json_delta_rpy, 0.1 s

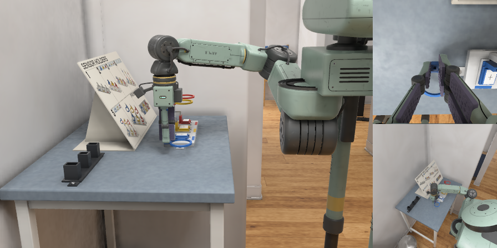R 568 -199 58, 1 -1 -100, 0 -100 1, 12. Base. Camera 420 823 369, 8 -96 -26, -100 -8 -2

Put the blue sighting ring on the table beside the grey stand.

{"arm": {"position": {"x": -0.4, "y": 3.2, "z": -2.6}, "grip": 0.00}}
